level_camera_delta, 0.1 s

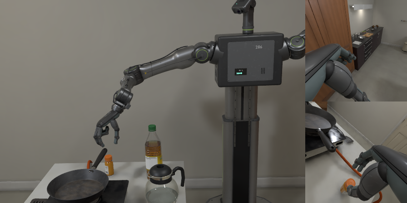R -255 624 1513, 6 98 -17, -93 -1 -37, 50, tips 18 22 148, 28 90 149, 8 90 149, -12 48 78, -25 46 70. L 929 121 1494, -27 84 -47, -73 15 67, 114, tips 18 13 147, 25 -124 148, 5 -124 149, -15 -125 145, -33 -123 122. Camera 1656, -1 27 96, 100 6 0

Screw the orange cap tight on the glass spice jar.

R517466494480499491501t500500500i500501500m500500500r500500500l500500500 L500500500500500500500
